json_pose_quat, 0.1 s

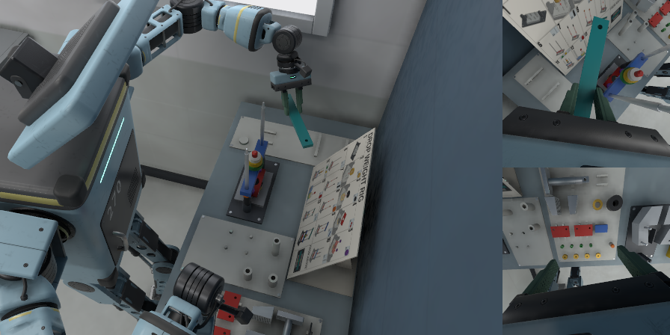R 320 -260 254, 0 0 -100, 0 -100 0, 110. L 482 378 262, 17 -44 -88, -93 -36 0, 29. Base. Camera 432 -503 1182, -5 58 -81, 100 9 1
{"right": {"position": [0.320, -0.260, 0.254], "rotation": [0.000, 1.000, 0.000, 0.000], "gripper": 0.110}, "left": {"position": [0.482, 0.378, 0.262], "rotation": [0.137, 0.799, -0.551, 0.199], "gripper": 0.029}, "base": [0.000, 0.000, 0.000]}

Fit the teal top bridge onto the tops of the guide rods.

{"left": {"position": [0.469, 0.344, 0.295], "rotation": [0.153, 0.750, -0.615, 0.187], "gripper": 0.018}}
